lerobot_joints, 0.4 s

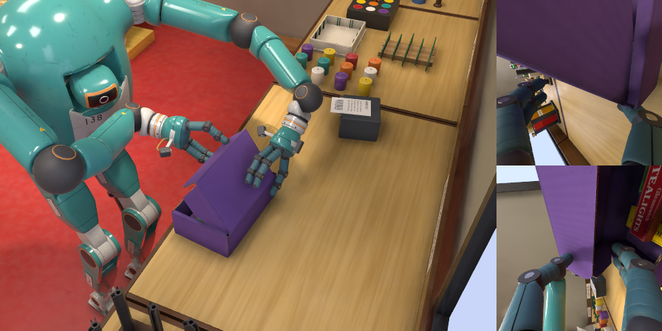R joints 91 32 -95 124 -12 -94 -72, 488 54 164, 94 31 -14, -15 0 -99, 60, tips 0 -18 146, 12 58 151, -12 61 150. L joints 82 45 -65 59 130 -63 -80, 607 58 94, -1 -78 -63, 8 62 -78, 99, tips 0 59 146, 12 -58 147, -12 -58 147. Torso joints 458. Base. Camera 1057 -641 933, -42 60 -68, 82 57 -1
{"right_j1.pos": 90.8, "right_j2.pos": 32.2, "right_j3.pos": -95.0, "right_j4.pos": 124.4, "right_j5.pos": -12.4, "right_j6.pos": -94.2, "right_j7.pos": -71.6, "right_grip.pos": 48, "right_thumb_x.pos": 0.0, "right_thumb_y.pos": -17.6, "right_thumb_z.pos": 145.6, "right_index_x.pos": 11.5, "right_index_y.pos": 58.1, "right_index_z.pos": 151.3, "right_middle_x.pos": -11.5, "right_middle_y.pos": 60.9, "right_middle_z.pos": 149.6, "left_j1.pos": 82.3, "left_j2.pos": 44.7, "left_j3.pos": -65.4, "left_j4.pos": 59.0, "left_j5.pos": 130.2, "left_j6.pos": -62.6, "left_j7.pos": -80.1, "left_grip.pos": 79, "left_thumb_x.pos": 0.0, "left_thumb_y.pos": 58.6, "left_thumb_z.pos": 145.6, "left_index_x.pos": 11.5, "left_index_y.pos": -58.0, "left_index_z.pos": 146.5, "left_middle_x.pos": -11.5, "left_middle_y.pos": -57.9, "left_middle_z.pos": 146.8, "t1.pos": 458.0, "forward.pos": 0.0, "left.pos": 0.0, "turn_left.pos": 0.0}

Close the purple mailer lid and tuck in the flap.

{"right_j1.pos": 92.4, "right_j2.pos": 35.2, "right_j3.pos": -88.2, "right_j4.pos": 126.1, "right_j5.pos": 4.8, "right_j6.pos": -89.1, "right_j7.pos": -74.4, "right_grip.pos": 52, "right_thumb_x.pos": 0.0, "right_thumb_y.pos": -14.3, "right_thumb_z.pos": 145.7, "right_index_x.pos": 11.5, "right_index_y.pos": 68.9, "right_index_z.pos": 148.1, "right_middle_x.pos": -11.5, "right_middle_y.pos": 68.3, "right_middle_z.pos": 147.4, "left_j1.pos": 82.0, "left_j2.pos": 45.4, "left_j3.pos": -65.5, "left_j4.pos": 61.0, "left_j5.pos": 130.0, "left_j6.pos": -60.8, "left_j7.pos": -78.3, "left_grip.pos": 76, "left_thumb_x.pos": 0.0, "left_thumb_y.pos": 54.7, "left_thumb_z.pos": 146.6, "left_index_x.pos": 11.5, "left_index_y.pos": -58.2, "left_index_z.pos": 147.2, "left_middle_x.pos": -11.5, "left_middle_y.pos": -58.2, "left_middle_z.pos": 146.7, "t1.pos": 457.8, "forward.pos": 0.0, "left.pos": 0.0, "turn_left.pos": 0.0}
